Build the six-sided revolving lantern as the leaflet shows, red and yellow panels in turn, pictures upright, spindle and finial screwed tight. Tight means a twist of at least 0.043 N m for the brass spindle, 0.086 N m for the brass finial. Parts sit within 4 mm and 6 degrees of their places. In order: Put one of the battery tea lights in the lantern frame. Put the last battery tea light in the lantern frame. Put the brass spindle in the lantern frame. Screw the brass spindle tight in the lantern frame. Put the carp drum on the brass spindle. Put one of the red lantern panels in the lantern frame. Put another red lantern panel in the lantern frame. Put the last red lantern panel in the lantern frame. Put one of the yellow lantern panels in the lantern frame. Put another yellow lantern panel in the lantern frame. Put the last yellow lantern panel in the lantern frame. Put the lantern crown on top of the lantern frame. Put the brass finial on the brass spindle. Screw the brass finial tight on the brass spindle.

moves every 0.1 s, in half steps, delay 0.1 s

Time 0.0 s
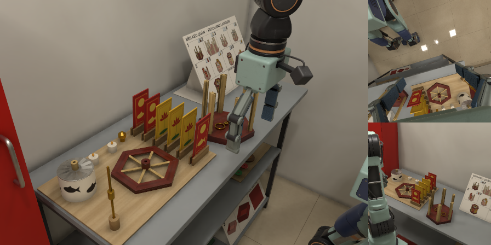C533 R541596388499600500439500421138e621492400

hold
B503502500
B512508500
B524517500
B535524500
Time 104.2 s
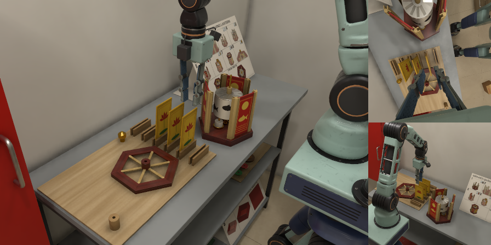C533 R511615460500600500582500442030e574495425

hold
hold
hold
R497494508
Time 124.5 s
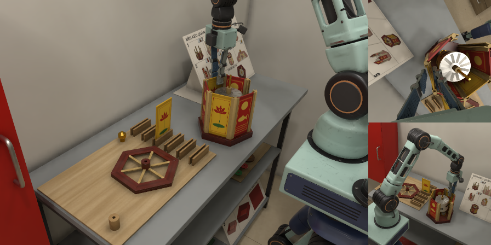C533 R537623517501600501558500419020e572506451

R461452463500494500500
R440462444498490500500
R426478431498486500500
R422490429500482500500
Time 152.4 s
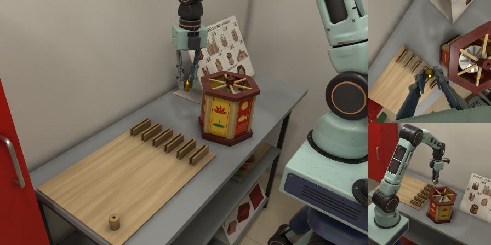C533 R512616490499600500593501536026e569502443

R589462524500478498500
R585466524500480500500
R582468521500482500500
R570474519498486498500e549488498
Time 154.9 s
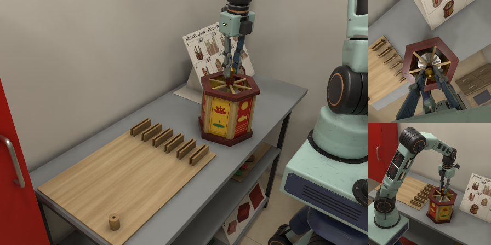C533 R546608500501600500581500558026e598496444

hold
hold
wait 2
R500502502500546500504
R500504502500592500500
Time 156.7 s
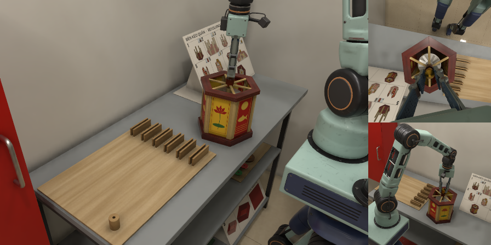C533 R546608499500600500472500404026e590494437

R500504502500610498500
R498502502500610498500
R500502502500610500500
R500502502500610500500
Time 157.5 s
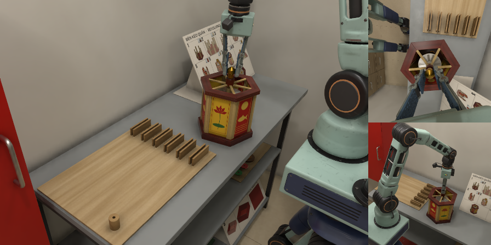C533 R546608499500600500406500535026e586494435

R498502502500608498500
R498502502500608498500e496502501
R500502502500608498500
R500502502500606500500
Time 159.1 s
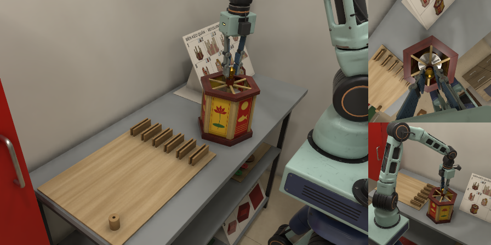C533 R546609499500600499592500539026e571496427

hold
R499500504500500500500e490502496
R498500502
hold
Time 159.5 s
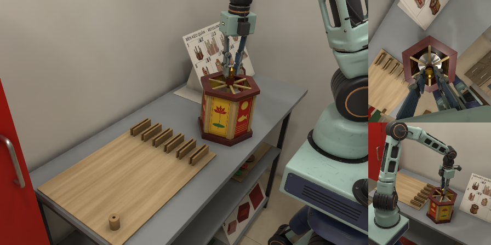C533 R546609500500600499594500535026e566498425

R498500502502498500514
R498500502502498500512
R498500502500500500500
hold
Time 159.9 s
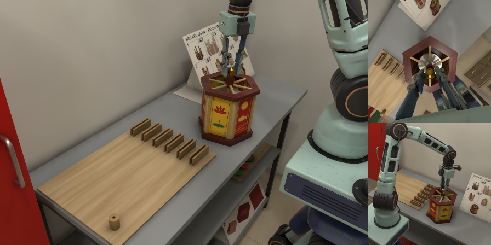C533 R545609500500600499594500535038e566498424

R500500500500492500500
R502500500500454500500
R502500500500414500500
R500498500500396500500
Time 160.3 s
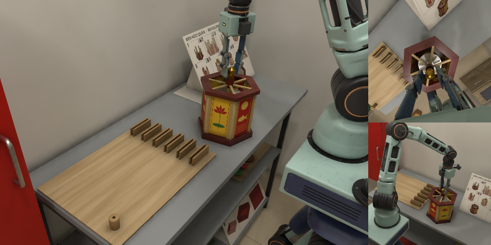C533 R546609500501600499583500556038e566498425

R498498498500392500500
R498498498500392502500
R500498500500394502500
R502500500500392502500
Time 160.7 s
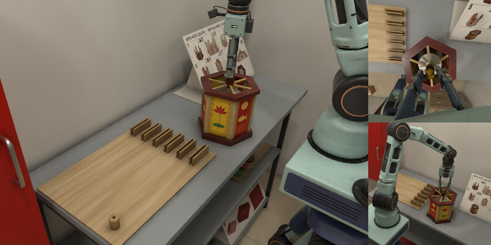C533 R545608500501600500516500599038e572496427

R500500498500392500500
R500500498500392500500
R500500498500394502500
R500500500500394502500
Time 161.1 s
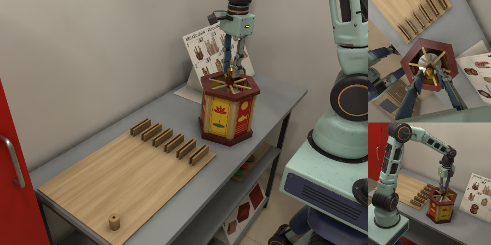C533 R545608499501600500439500579038e576495429

R500500500500394500500
R500500500500392500500
R502500500500390502500
R502500500500392502500
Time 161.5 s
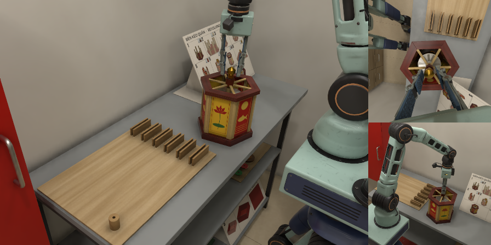C533 R545608499500600500400500509038e579495430

R500500500500394500500
R500502500500392500500
R502500500500392500500
R502500500500394502500
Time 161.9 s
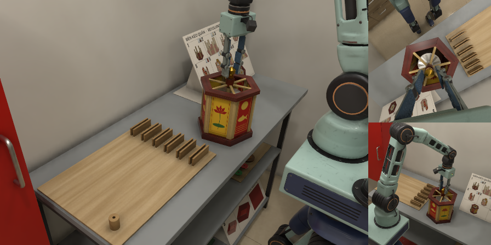C533 R546608499500600500425500433038e581494431

R500500500500394502500
R500500502500392500500
R500500502500394500500
R500500500500394500500
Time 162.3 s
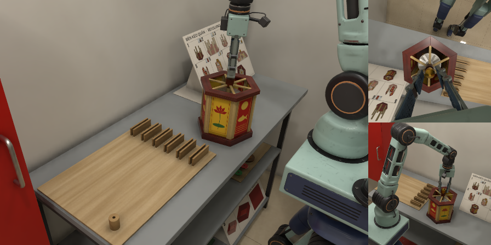C533 R546608500500600500497500400038e583494433

R500500500500394500500
R500500500500392502500
R500500502500392502500
R500500502500392500500
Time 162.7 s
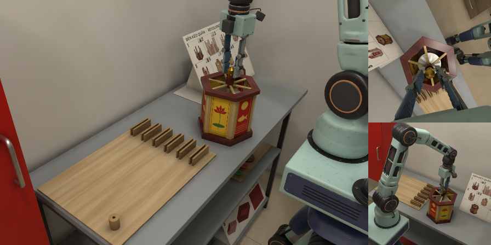C533 R546608500500600499578500437038e585494435

R500500500500392500500
R500500500500392502500
R500500500500398502500
R500500500500428500500
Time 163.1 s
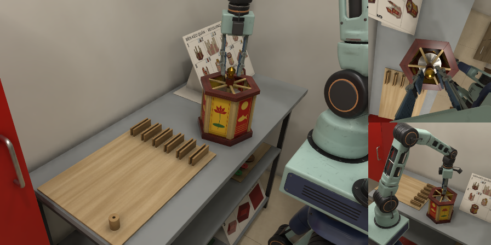C533 R546608500500600499600500503038e587494436

R500500500500458500500
R498500500500472500500
R500500500500474500500
R500502500500474500500
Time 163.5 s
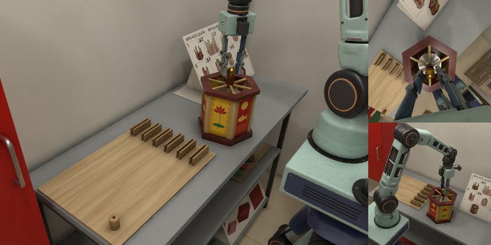C533 R545608500501600500593500536038e587495436

R500502498498474500500e522502516
R500502498498474500500e542504529
R504500501500476500482e549506532
R500500500500484502500
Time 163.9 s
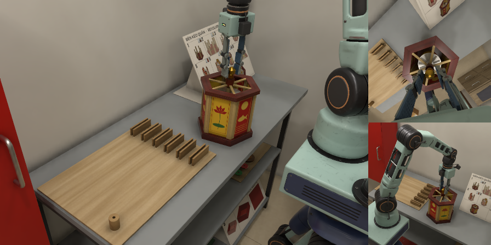C533 R546608500501600499583499556038e595495441

Re515504508
hold
R500500502500500500500
hold
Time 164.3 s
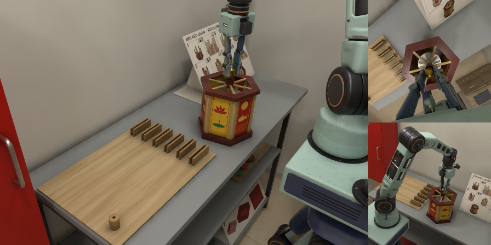C533 R546608500500600499581500558026e596496443

R500500500500500500493
hold
R500500500500500500504
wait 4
R500502502502546500500
R500502502502592498500
R500504502500606498500
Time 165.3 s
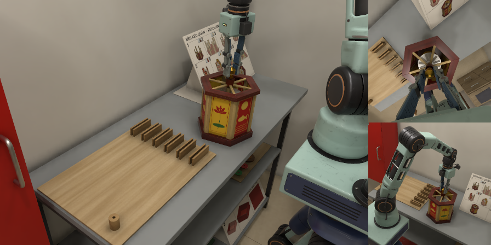C533 R546608500500600499588500547026e596496442

R500504502500606498500
R500504500500608498500
R500502500500608498500
R502502500500608498500
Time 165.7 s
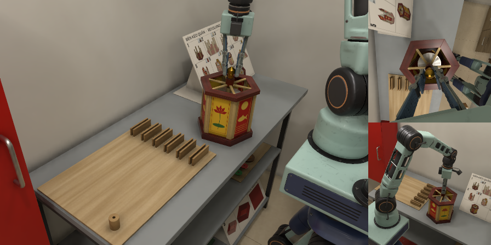C533 R546608500499600499595500468026e593495440

R502502500500608498500
R500502500500608498500
R500502500498608498500
R500502500498608498500
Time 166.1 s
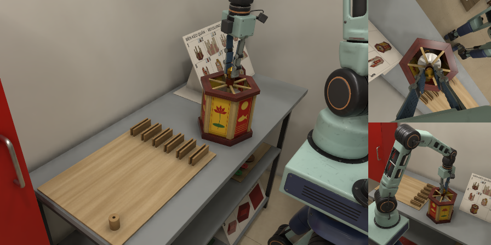C533 R546608500499600500541500409026e591495438

R500502500500608498500
R500502500500606498500
R500502500500608500500
R500502500500608500500
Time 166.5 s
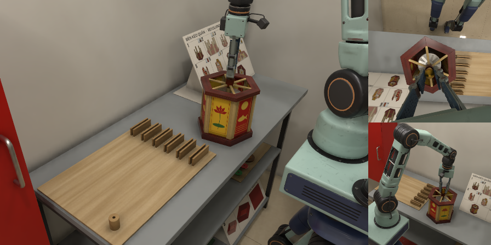C533 R546609499500600500462500408026e589495436

R500502500500606498500
R500502500500606498500
R500502500500608498500
R500502500500608498500
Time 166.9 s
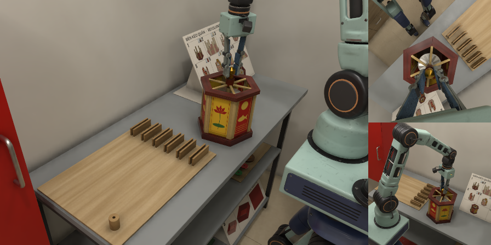C533 R546609499500600500406500465026e587494435

R498502500500606498500
R498502500500608498500
R498502500500608498500
R498502500500608498500
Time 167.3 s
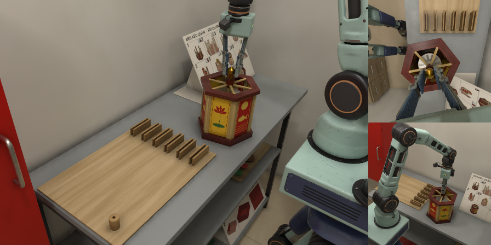C533 R546609499500600500415500553026e584494434

R498502502500608498500
R498502502500608500500e496500501
R498502502500608500500
R500502502500608500500
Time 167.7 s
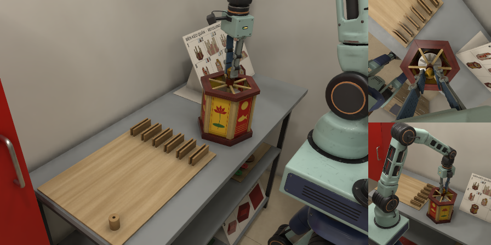C533 R546609499501600500471500596026e583495433

R498502502500608500500
R498502502500608498500
R498502502500604498500
R500502502500574500500
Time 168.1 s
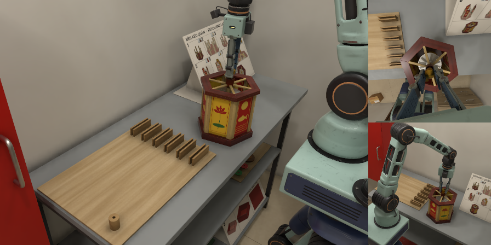C533 R546609499501600500550500586026e581495432

R500502502500546500500
R500502502500534500500
R500502502500530500500e474504488
R500502502500530500500e448510473
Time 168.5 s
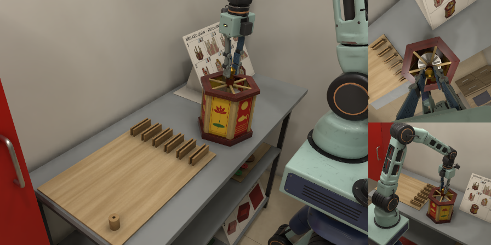C533 R546609500500600499582500557026e580495432

R498502502500530498500e436514467
R498500502502528498500e436516469
R497500504502516500500e457512479
hold
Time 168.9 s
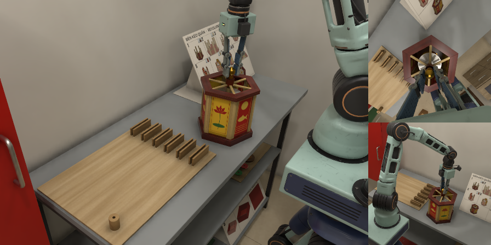C533 R546609499500600499593500537026e568497426

hold
hold
R500500500500500500500
hold
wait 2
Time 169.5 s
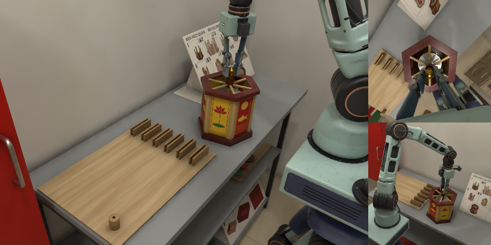C533 R546609499500600499594500535026e566498425

R500500502500500500514
R500500502500500500512
hold
hold
R500500498500486500500
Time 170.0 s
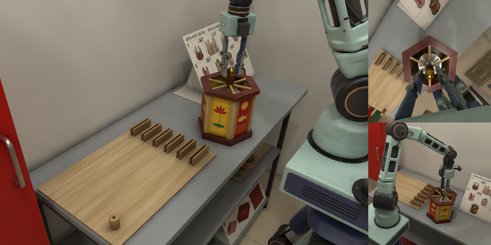C533 R546609500500600499594500535038e566498425

R498500500500444500500
R498498502502408500500
R500498502502394500500
R500498498500394500500
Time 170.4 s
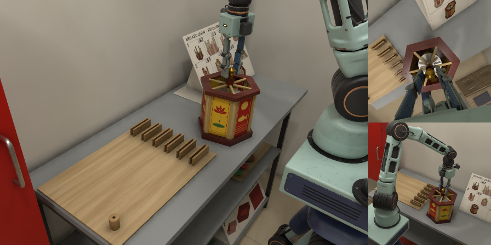C533 R545609500500600500574500568038e568497426

R500498500500392500500
R500498500500392502500
R500500498500392502500
R500500498500392500500
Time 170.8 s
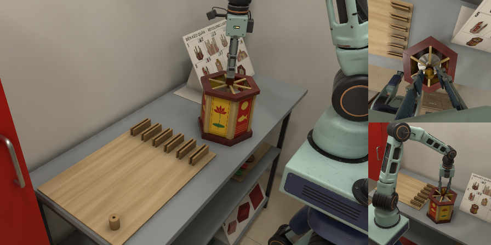C533 R545608500501600500502500600038e573496428

R500500498500392500500
R500500500500392500500
R500500500500392502500
R500500500500392502500
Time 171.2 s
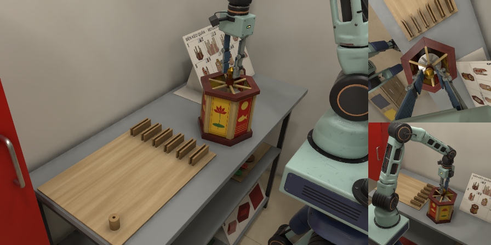C533 R545608499501600501428500570038e577495429

R502500500500394500500
R502500498500392500500
R500500498500392500500
R500500500500392500500
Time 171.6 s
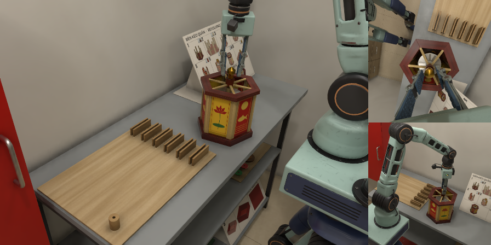C533 R546608499500600501401500485038e580494431

R500500500500392500500
R502500500498392500500
R502500500498394502500
R500500502500390502500
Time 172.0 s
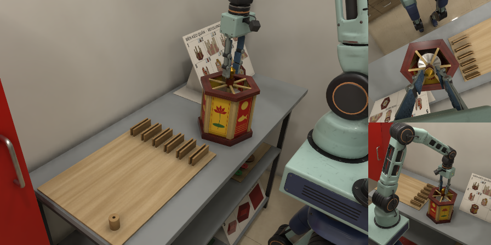C533 R546608499500600500443500418038e582494432

R500500502500392500500
R500500500500392500500
R500500502500392502500
R500500502500394502500
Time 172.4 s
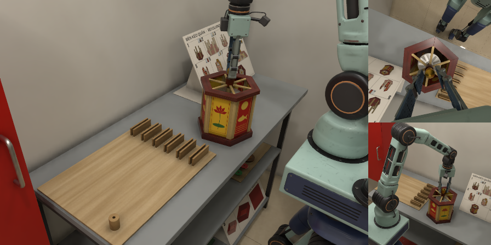C533 R546608500500600499512499401038e584494434

R500500500500392502500
R498500500500394500500
R498500500500394500500
R500500500500394502500
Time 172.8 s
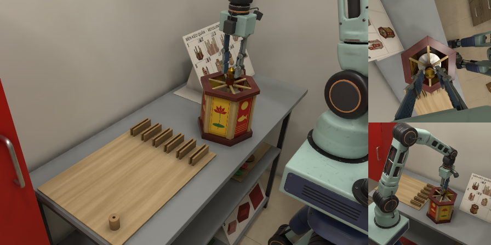C533 R546608500500600499586499448038e586495435

R500500500500390502500
R500500500500404502500
R500502500500434500500
R500502500500462500500
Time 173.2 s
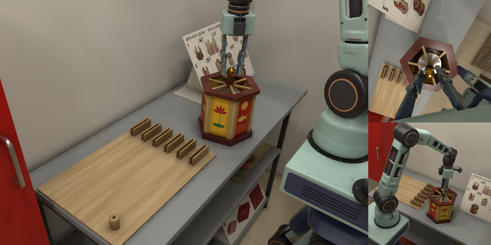C533 R546608500500600499599500515038e587495436

R500500500500472500500
R500500500500474500500
R500500500500474500500
R500502498500474500500e526502516
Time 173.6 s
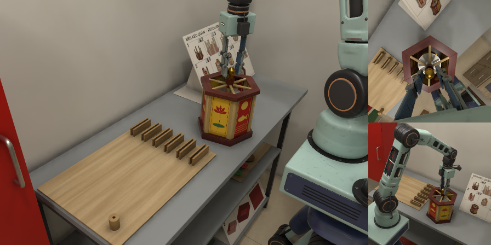C533 R546608500501600499592500540038e588495437

R500502498500474500500e548506532
R502500502500476500482e549508534
R500498502500486502500
hold
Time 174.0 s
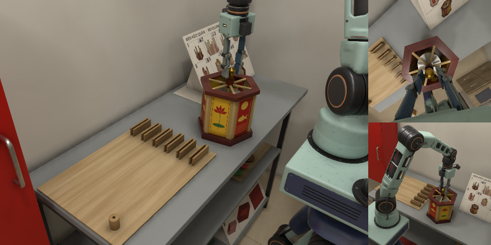C533 R546608500501600500582499558035e596496442

hold
hold
hold
R500500500500500500493
R500500500500500500504
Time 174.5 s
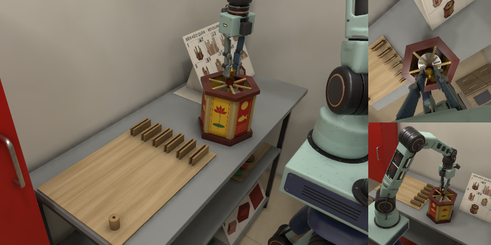C533 R546608500500600500581500558026e596496442

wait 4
R500502500500544500500
R500504500500590498500
R500504500500606498500
R502504500500606498500
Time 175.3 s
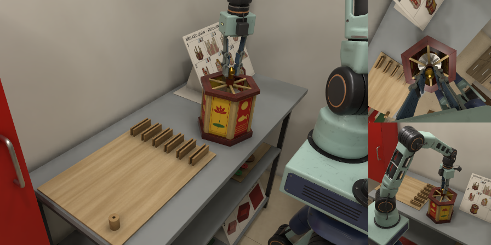C533 R546609500500600499598500518026e595496442

R500504500500604498500
R500504500500608498500
R500504500500608498500
R500502498500604498500
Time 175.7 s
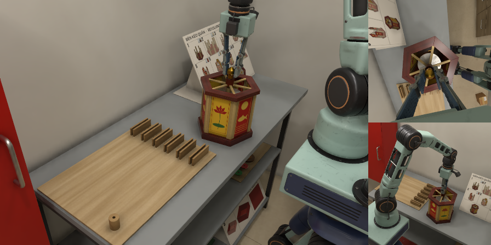C533 R546609500500600500582500442026e592495440

R500502500500606498500
R500502500500606498500
R500502500500608500500
R500502500500606500500
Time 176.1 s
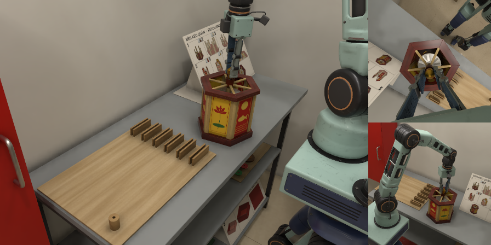C533 R546609500500600500515500401026e590495438

R498502500500606500500
R498502500500606498500
R498502500500608498500
R498502500500604500500
